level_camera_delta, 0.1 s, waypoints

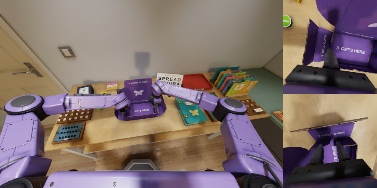R 104 624 421, -1 100 8, 14 8 -99, 42. L -122 597 365, -5 93 35, 99 0 13, 0. Base. Head 0 50. Camera 1500, 0 77 64, 100 0 0

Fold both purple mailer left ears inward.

R501508499498501499501 L499519508501500500528 B500500500 E500500
